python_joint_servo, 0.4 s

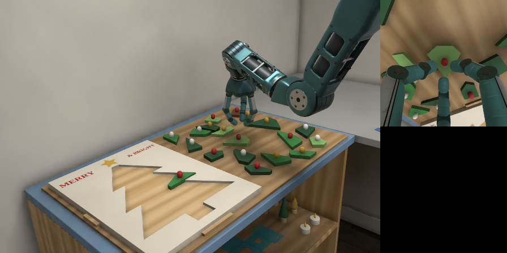R joints 2 20 92 -32 -87 -130, 525 -74 88, 0 0 -100, -54 84 0, 25, tips 0 -21 153, 18 10 153, -18 10 152. Torso joints 727. Base. Camera -279 785 566, 72 -58 -39, -64 -76 -6
arm.servo_j([0.037, 0.354, 1.602, -0.555, -1.520, -2.274])
arm.gripper.move(0.025)
arm.move_thumb(0.000, -0.021, 0.153)
arm.move_index(0.018, 0.010, 0.153)
arm.move_middle(-0.018, 0.010, 0.152)
torso.move(0.727)
base.move(0.000, 0.000, 0.000)

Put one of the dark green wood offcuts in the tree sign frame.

arm.servo_j([0.269, 0.493, 1.348, -0.555, -1.411, -2.222])
arm.move_index(0.018, 0.011, 0.153)
